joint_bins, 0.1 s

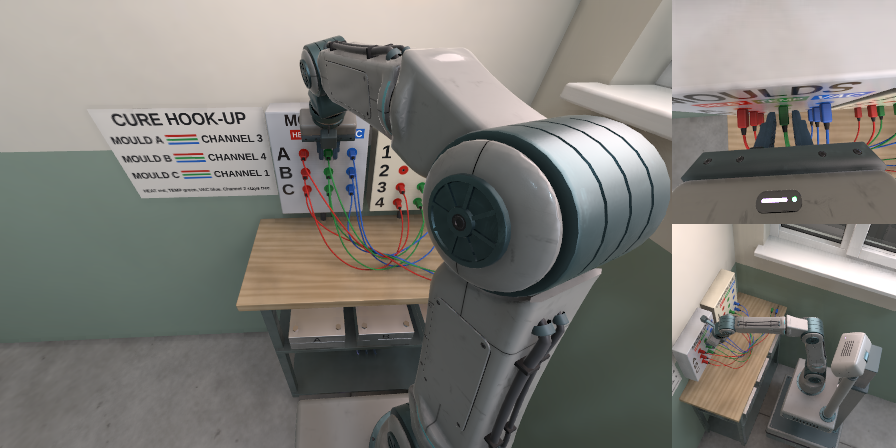R joints -11 5 8 87 -11 60 22, 573 133 275, 49 0 -87, 0 -100 0, 22. Torso joints 319. Base. Camera 8 146 539, 76 -4 -65, -6 -100 0

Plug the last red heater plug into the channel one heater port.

128 125 128 127 129 131 127 64 128 128 128 128
